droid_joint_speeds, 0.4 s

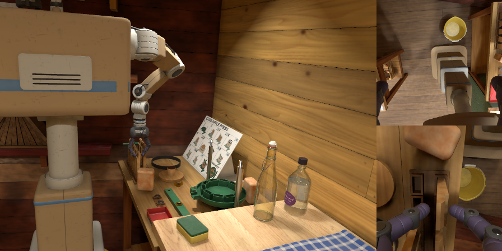R joints 74 41 -123 92 -47 -13 48, 327 -328 948, 0 1 -100, -3 100 1, 24, tips 0 -20 146, 0 20 147. L joints 157 -10 -146 69 -54 84 -109, 390 123 1494, 0 0 -100, 0 -100 0, 126, tips 0 75 146, 0 -74 147. Torso joints 757. Base. Camera -1060 -61 1476, 91 -34 -25, -33 -94 6

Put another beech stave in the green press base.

[0.00, 0.00, 0.00, 0.00, 0.00, 0.00, 0.00, 0.92, 0.000, 0.017, 0.003, 0.000, -0.021, 0.001, 0.00, 0.00, 0.00, 0.00, 0.00, 0.00, 0.00, 0.00, 0.000, 0.000, 0.000, 0.000, 0.000, 0.000, 0.000, 0.000, 0.000, 0.000]
